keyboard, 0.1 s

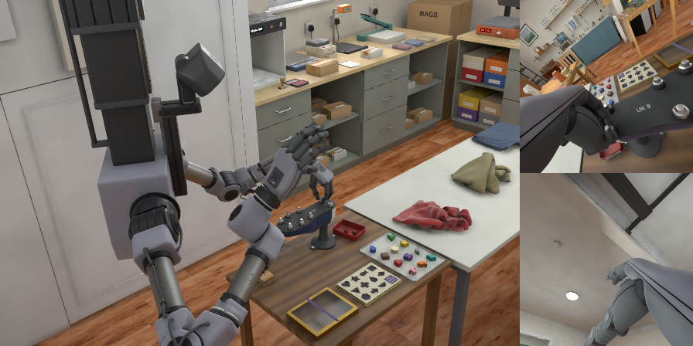R 89 512 1088, 84 -9 53, 3 -97 -23, 96, tips 15 -12 123, 26 105 124, 5 106 125, -16 106 122, -40 102 103. L 168 1042 1774, 0 100 0, -82 0 58, 9, tips 18 -34 124, 22 -60 125, 5 -56 125, -12 -42 56, -28 -40 51. Base. Camera 1232, -3 46 89, 100 7 0

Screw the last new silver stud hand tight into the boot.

L> e3 x9 thumb -1 -1 -1 ring 0 -1 0 little 0 -1 0
